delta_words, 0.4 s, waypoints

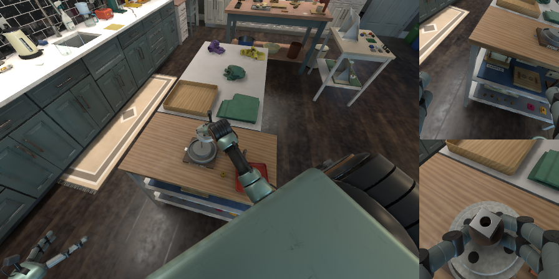R -13 612 547, -22 71 67, 95 -1 32, 27, tips 0 -26 145, 12 19 146, -12 18 146. L -506 662 69, 17 50 85, 98 -18 -9, 126, tips 0 75 145, 12 -74 147, -12 -74 147. Base. Head -30 52. Camera 841, 0 79 61, 100 0 0

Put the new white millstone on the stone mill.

R left 31 down 13 near 7 ccw 2 close 15t500531485i500476490m500475489 L near 1 tipaway 0 B500500500
